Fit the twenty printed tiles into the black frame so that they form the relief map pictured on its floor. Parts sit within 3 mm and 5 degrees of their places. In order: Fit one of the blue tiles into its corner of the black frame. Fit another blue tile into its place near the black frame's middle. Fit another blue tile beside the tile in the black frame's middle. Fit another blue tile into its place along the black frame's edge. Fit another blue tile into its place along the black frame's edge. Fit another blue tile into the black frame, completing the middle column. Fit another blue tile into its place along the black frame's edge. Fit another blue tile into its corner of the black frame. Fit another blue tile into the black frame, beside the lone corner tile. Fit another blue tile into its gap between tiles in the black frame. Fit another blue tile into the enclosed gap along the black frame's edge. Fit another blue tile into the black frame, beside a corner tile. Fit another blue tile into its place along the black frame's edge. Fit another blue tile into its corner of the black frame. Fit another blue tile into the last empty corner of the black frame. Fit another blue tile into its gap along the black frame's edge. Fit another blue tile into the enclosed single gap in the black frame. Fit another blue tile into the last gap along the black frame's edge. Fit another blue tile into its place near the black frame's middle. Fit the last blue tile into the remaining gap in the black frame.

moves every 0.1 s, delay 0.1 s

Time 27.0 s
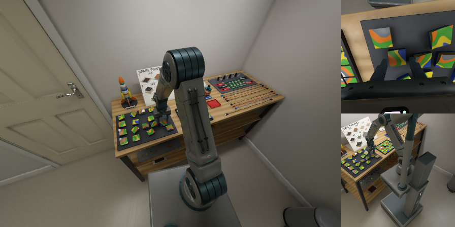C549 R486667375500600500405500468051e509540326

R501500500
R501503501
R500505501
R500505500
R500505500
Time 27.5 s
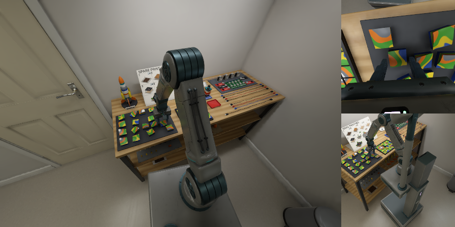C549 R486668376500600500405500468051e508540327

R501506500
R500506500
R500506500
R500506500
R500505500
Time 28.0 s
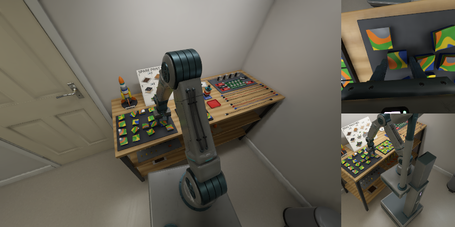C549 R486671376500600500405500468051e508542328

R500505500
R500506500
R500506500
R500505500
hold
